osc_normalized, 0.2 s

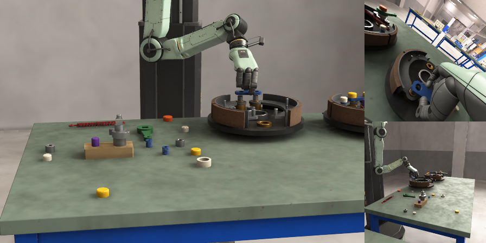R 297 306 919, 1 1 -100, 98 21 1, 16, tips 23 32 129, 23 80 131, 8 54 76, -13 52 67. Base. Camera 2291 192 1349, -96 -6 -26, -6 100 0

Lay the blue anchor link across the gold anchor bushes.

[-0.002, 0.000, -0.027, 0.001, 0.010, 0.000, 0.98, 0.000, 0.000, 0.000, 0.000, 0.000, 0.000, 0.000, 0.000, 0.000, 0.000, 0.000, 0.000, 0.000, 0.000, 0.000]
